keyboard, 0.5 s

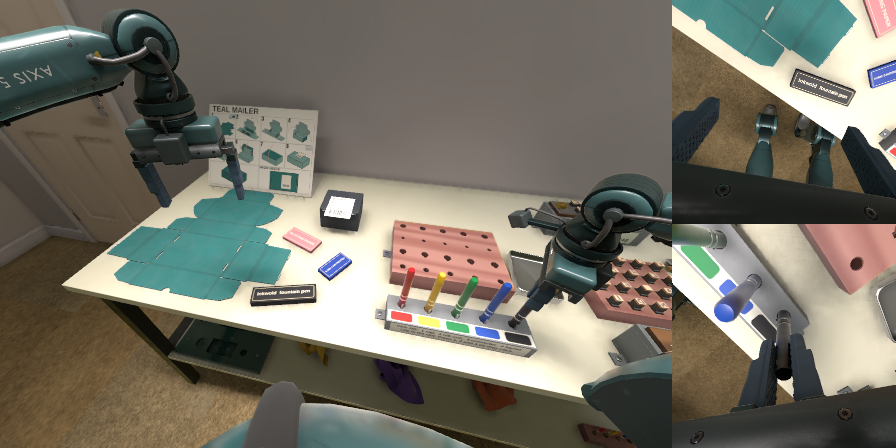R 356 387 257, 1 100 0, 61 0 79, 13. L -226 232 357, 0 100 0, 98 0 19, 110. Base. Camera 513, 0 64 77, 100 0 0

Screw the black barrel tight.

R> d1 z15
